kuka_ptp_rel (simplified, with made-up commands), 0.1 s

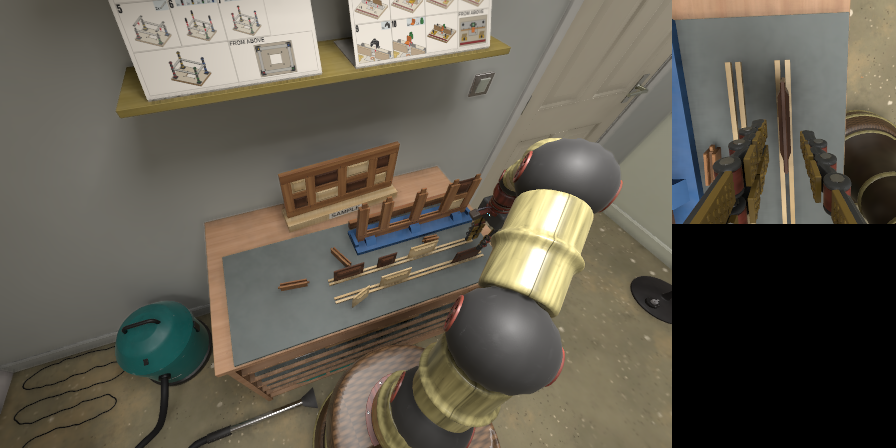R joints 54 15 45 74 0 45 39, 387 -489 142, 0 -1 -100, -100 4 0, 31. Torso joints 260. Camera 46 158 945, 57 -22 -79, -36 -93 0

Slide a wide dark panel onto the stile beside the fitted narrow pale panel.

PTP_REL {A1 -0.06, A2 -0.02, A3 0.05, A4 0.06, A5 0.00, A6 -0.09, A7 0.06}
